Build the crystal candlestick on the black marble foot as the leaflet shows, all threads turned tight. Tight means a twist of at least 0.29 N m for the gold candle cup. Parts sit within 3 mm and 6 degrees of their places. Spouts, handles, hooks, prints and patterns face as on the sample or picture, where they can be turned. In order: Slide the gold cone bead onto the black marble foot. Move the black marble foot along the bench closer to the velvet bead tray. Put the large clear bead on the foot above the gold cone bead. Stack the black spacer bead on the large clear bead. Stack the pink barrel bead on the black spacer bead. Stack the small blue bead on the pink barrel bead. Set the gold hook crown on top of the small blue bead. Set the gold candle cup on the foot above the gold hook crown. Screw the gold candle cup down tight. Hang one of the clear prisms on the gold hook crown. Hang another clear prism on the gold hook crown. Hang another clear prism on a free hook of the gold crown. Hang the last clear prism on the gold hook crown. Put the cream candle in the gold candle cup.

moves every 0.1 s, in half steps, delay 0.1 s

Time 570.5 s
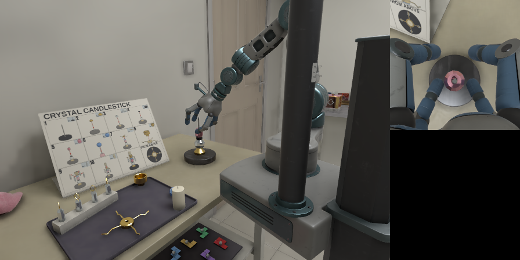C516 R500566497445578529581544539061t500459657i539500657m500540657r460500657e584470447

R558460447501470485500
R539476434501466483500r499500500
R505496420501464483500
R477512411499464485500
R456520407499466485500
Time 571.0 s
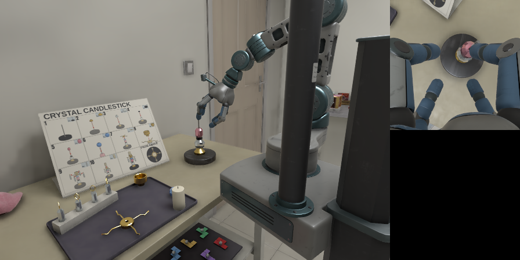C516 R510558480450585515572531562064t500458657i542500657m500541657r458500657e597470437

R450524407500466487500
R448524406499466490500
R449524405497468491500e446498520
R448524406497468492500
R449524405498468494500
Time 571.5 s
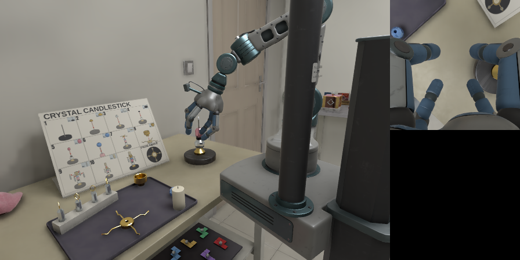C516 R498564457456590501555526580064t500458657i542500657m500541657r458500657e588469443

R446522408498468494500
R448522408496468495500
R450524407496466495500
R451526409495464497500
R453530416495466497500
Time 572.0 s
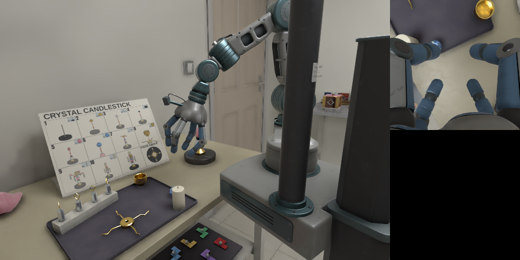C516 R485570432463592487530525592064t500458657i542500657m500541657r458500657e569470446

R459536427496470499500
R473540450496478499500
R485536475496488501500
R496522493498496501500
hold
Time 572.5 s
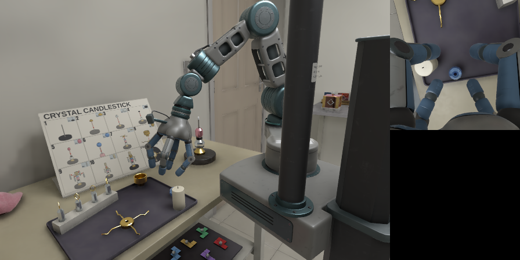C516 R476580415469592476508528596064t500458657i542500657m500541657r458500657e549474444

hold
hold
R501518502
R501538502
R501554502
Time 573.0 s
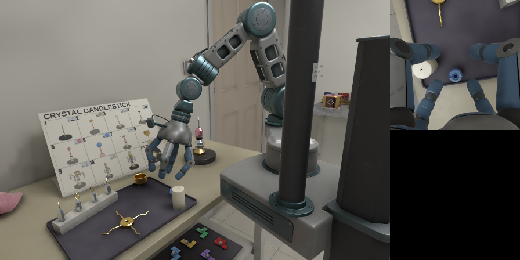C516 R476583415469592476508528596064t500458657i542500657m500541657r458500657e549475444

R500556500
R500548500
R500538500e481520494
R501530502
R503524501t500505500i495500500m500494500r506500500
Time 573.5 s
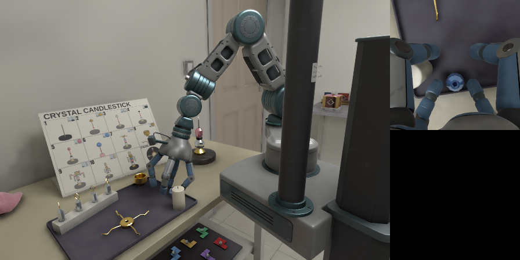C516 R476596415469592476508528596064t500458657i542500657m500541657r458500657e540479442

R503516501t500511500i488500500m500489500r512500500
R505508503t500506500i495500500m500495500r505500500
R506504504t500503499i495500499m500495499r505500499
R504504505i498500499m500497499r503500499
Rt500503500i495500499m500494499r506500499
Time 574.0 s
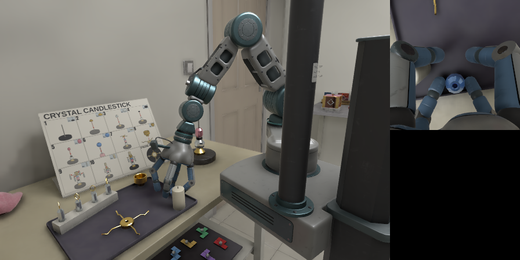C516 R477599416469592476508528596050t500466657i534500657m500535657r465500657e539481442

Rt500503500r505500499
R502494499m500495499
R502484499
R500464500500504500500
R501444504501512497500
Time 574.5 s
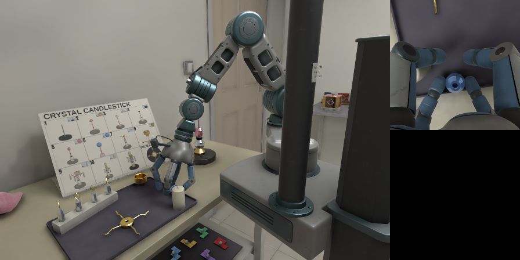C516 R477597416469592476509528596046t500468657i530500656m500534657r466500657e540480442

R504430513503522495500
R506424525503530495500
R512430542503536495500
R517440558501536496500
R518452568501536496500
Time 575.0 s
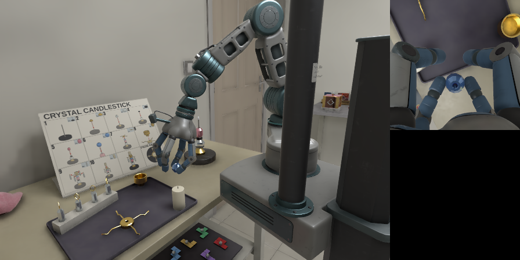C516 R479579424468594485533526591046t500469657i530500656m500534657r466500657e554473444

R520458573503536495500
R522458579503536497500
R523454583502536499500
R525452587502536499500
R523452587502536499500
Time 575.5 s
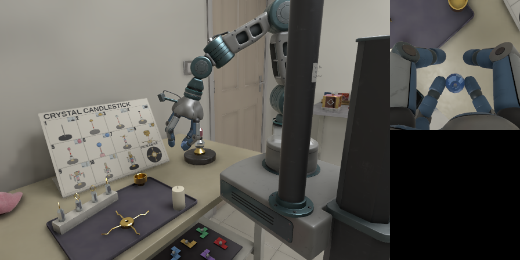C516 R485566444467594497561524575046t500469657i530500656m500534657r466500657e569471446

R523454587503536501500
R525454587503536501500
R523456583503536501500
R521456582501536504500
R522458579501536504500
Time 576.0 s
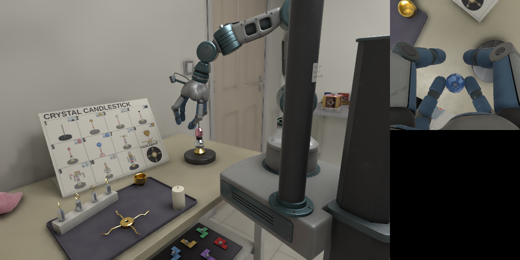C516 R492554468467594509582524552046t500469657i530500656m500534657r466500657e579470446

R523460583502536506500
R523472583502530506500
R522480579501524504500
R518490566503516501500
R511498547503508501500
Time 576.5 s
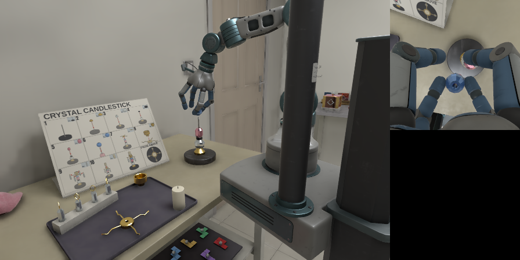C516 R498546489466592519592528528046t500469657i530500656m500534657r466500657e583470445

R506500525
hold
hold
hold
hold
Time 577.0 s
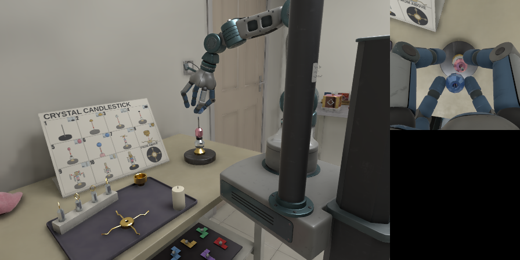C516 R499546494466592521592528526046t500469657i530500656m500534657r466500657e583470446

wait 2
R497500509
R494500519
R492504521
R494508519
R496512514500500500500
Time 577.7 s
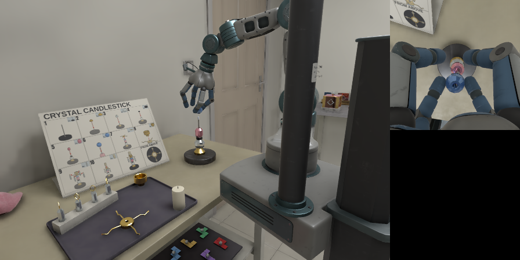C516 R498546497467592521592528526046t500469657i530500656m500534657r466500657e580470447

R497514509
R497514505
R501516502
R502520499
R500524500
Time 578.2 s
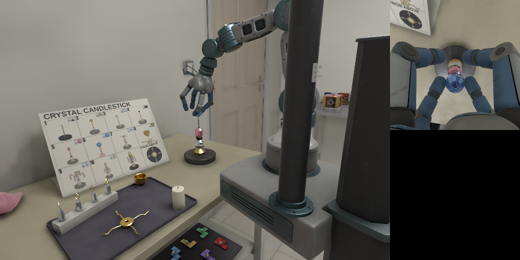C516 R498551499467592521592528526046t500469657i530500656m500534657r466500657e578470449

R500534500
R500544500
R500546500
R500540500
R500522500t500498500i503500500m500498499r501500499
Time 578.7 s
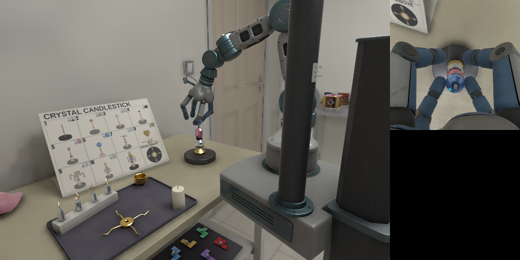C516 R497561499467592521592528526046t500469657i530500656m500534657r466500657e575471451

Rt500493501i508500501m500504500r496500500
Rt500491501i511500501m500507500r493500500
Rt500492501i510500501m500507500r493500500
R500498500i506500501
Rt500498500r498500500
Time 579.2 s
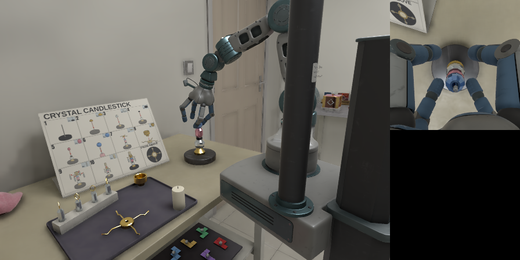C516 R498563499467592521592528526061t500460658i540500657m500540658r460500657e575471451

R502496499t500496500i504500500m500504500r496500500
R507484496499496498500t500497500m500503500r497500500
R518470490499492496500
R539464479498482494500
R556466465497472492500
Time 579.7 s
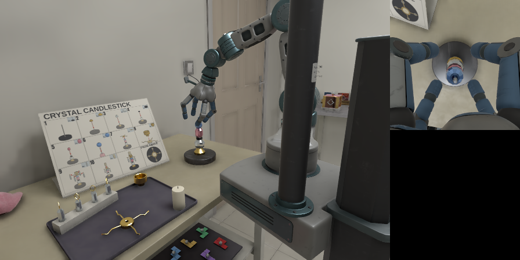C516 R500558497467593519592526530069t500456658i544500657m500544658r456500657e577471450

R551476458497466491500
R535488454496462489500
R514498447494462489500
R498502435493462492500
R479508423494462494500
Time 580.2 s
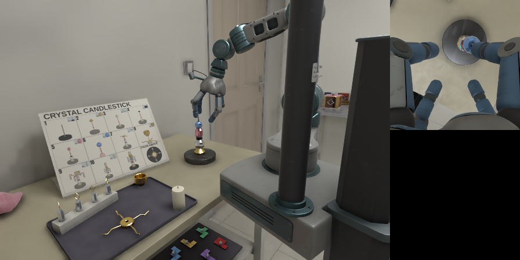C516 R510554485471595506580521557069t500456658i544500657m500544658r456500657e586470444

R466514416494462496500
R459516421492462496500
R459514427492462496500
R457514428494464496500
R456516426494464496500
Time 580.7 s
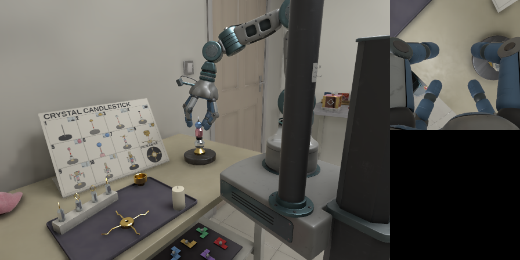C516 R500557464475597491556521580069t500456658i544500657m500544658r456500657e581470447

R456516424492462501500
R453516423491462503500
R453516421491464505500
R451516417489464506500e444514504
R451516417489464506500
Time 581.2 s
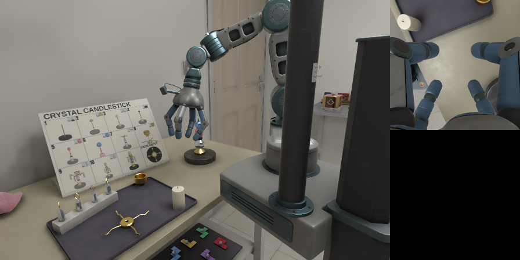C516 R488562443480595478526527593069t500456658i544500657m500544658r456500657e567471450

R453518416489464506500
R449518416490464508500
R449518418491464505500
R454514418491464505500
R453516421489464506500
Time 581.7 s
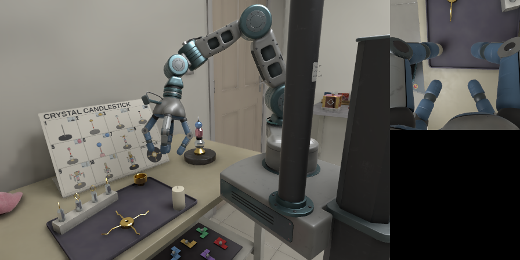C516 R475566420486592464493535593069t500456658i544500657m500544658r456500657e549475450

R454516425489464510500
R457516428487466513500
R460514429488468515500
R458516430486468515500
R455520422486468515500e433538482
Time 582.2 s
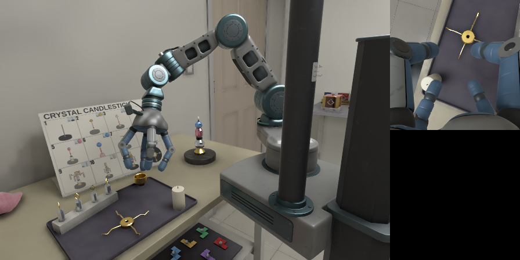C516 R463570400491587451461542582069t500456658i544500657m500544658r456500657e530481447

R452524419487468513500e427544478
R457528428487470513500
R467530446487472513500
R480532465491478511500
R487530481494486508500
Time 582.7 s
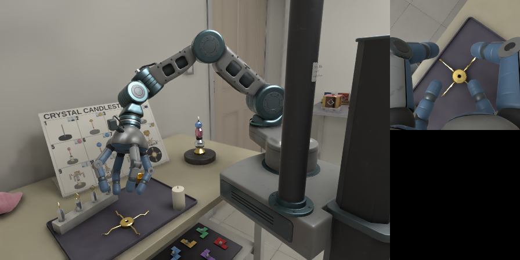C516 R452578381497580440434544561069t500456658i544500657m500544658r456500657e509493441

R495518491
hold
hold
hold
hold
R500518500
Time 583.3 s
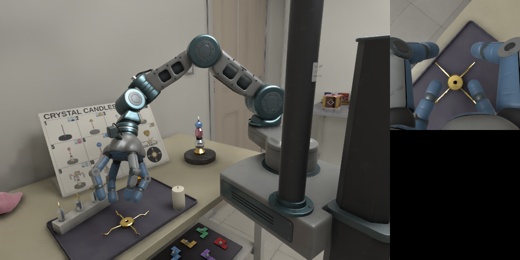C516 R451580380497579439432543559069t500456658i544500657m500544658r456500657e508495441

R500538500
R500554500
R500558500
R500550500
R500538500
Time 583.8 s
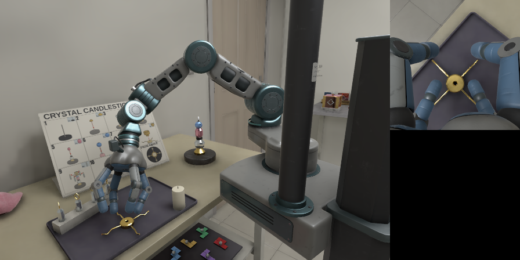C516 R451592380498579439432543559069t500456658i544500657m500544658r456500657e504500440

R501528502
R501524502t500506500i494500500m500494500r506500500e494520500
R499516503t500512500i488500500m500488500r512500500
R501510504t500512500m500488500
R500508506t500503499i496500499m500496499r504500499
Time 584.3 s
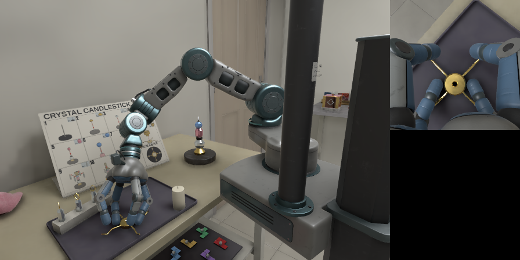C516 R451598380497579439432543559059t500461658i540500657m500540657r460500657e502504440

R500508506t500502498i496500498m500495498r505500498
Rm500495498
hold
R501500502
R501490504
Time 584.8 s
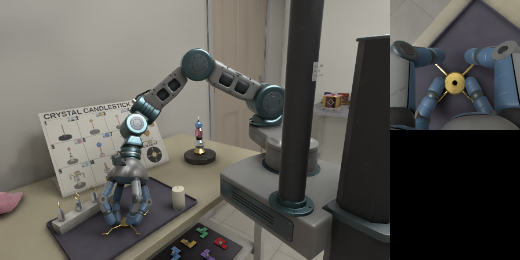C516 R451599381497579439432543559049t500467656i532500656m500535657r464500657e502504440

R503464503502504499500
R504436507502510499500m500495498
R513418527506522498500
R521414552508530497500
R531426574508532497500
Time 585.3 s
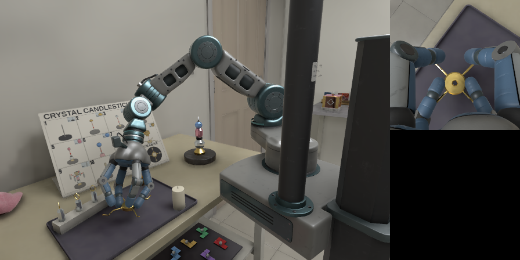C516 R453585385491581442439542568049t500467656i532500655m500536657r464500657e510495441

R535442587506530498500
R538454595505530496500
R539460599505530496500e590470529
R541462598504528499500
R542462600503528501500
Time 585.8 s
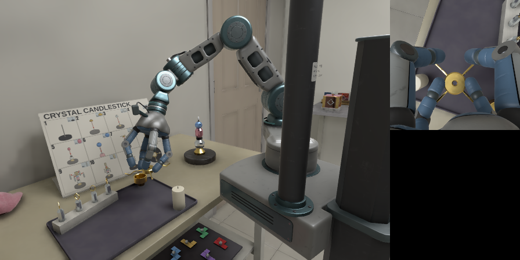C516 R462571410477584451462539584049t500467656i532500655m500536657r464500657e534482449

R540462601500528500500
R539462599500526500500
R539462599501526502500
R539462599501526502500
R539462599500526500500
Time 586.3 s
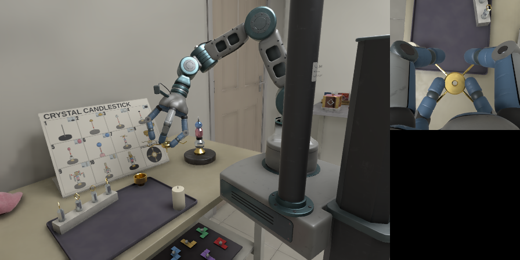C516 R473561436464583458484538591049t500467656i532500655m500536657r464500657e556475454

R537462599500528500500
R539462599499530503500
R539462597497530505500
R539464599496528506500
R537466599495526504500
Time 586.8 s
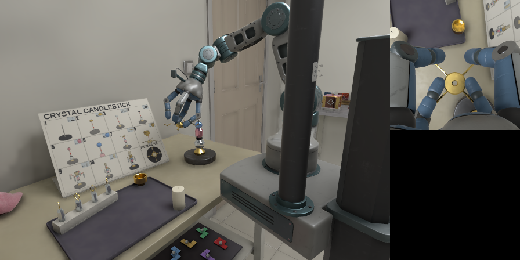C516 R483551463452582468507540591049t500467656i532500655m500536657r464500657e571473455

R539472599495524504500
R537480593497522503500
R529490575499514503500
R520498553498508501500
R509502527
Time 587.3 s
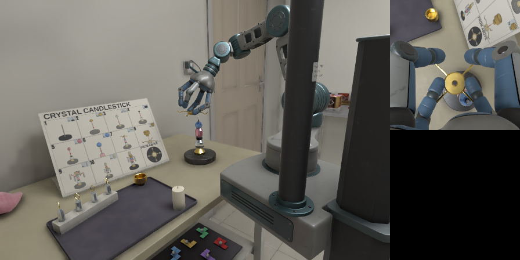C516 R493545486444579475522543587049t500467656i532500655m500536657r464500657e577473460

R503500508500500500500
hold
hold
hold
hold
R508500512
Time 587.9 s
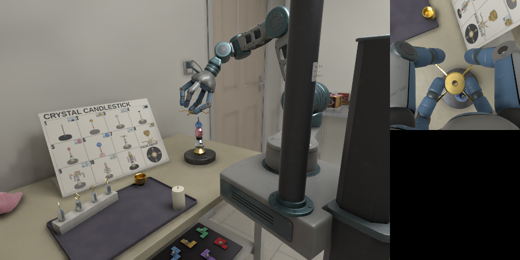C516 R493545488444579475522544587049t500467656i532500655m500536657r464500657e577474462

R516502524e508510512
R522504528
R521508525
R513514519
R508516512
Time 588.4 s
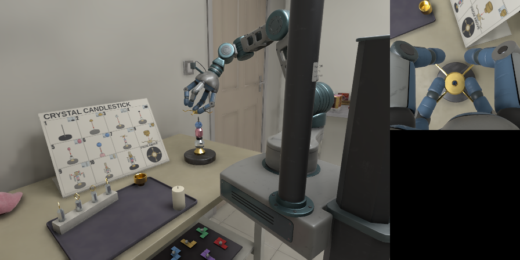C516 R498546494444579475523544587049t500467656i532500655m500536657r464500657e578476465

R506518504
R503520501
R498522501
R498522501
R499522498
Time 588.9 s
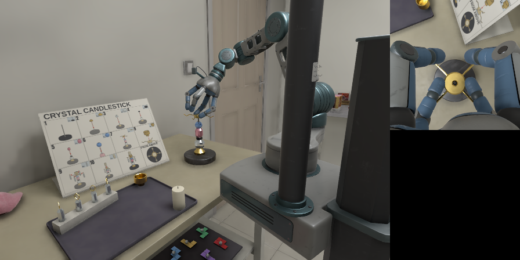C516 R498552495444579475522544587049t500467656i532500655m500536657r464500657e578477466

R502522499
R500512500t500497501i502500501m500498500r502500500
R500502500t500492501i508500501m500504500r497500500
Rt500490502i511500502m500507501r493500501
Rt500492501i510500501m500507500r493500500
